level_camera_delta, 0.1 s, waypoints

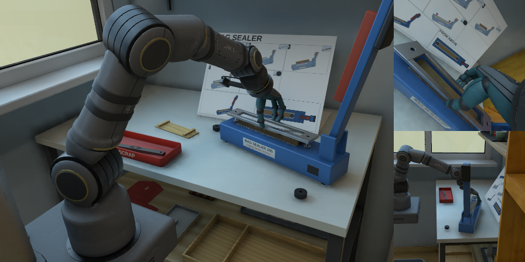R 167 389 840, 1 100 -1, 76 0 65, 41, tips 13 12 105, 18 65 105, 3 66 105. Base. Camera 484, -3 43 90, 100 7 0

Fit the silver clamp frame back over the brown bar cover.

R500504500501500501486t501514498i500491498m500495499 B500500500
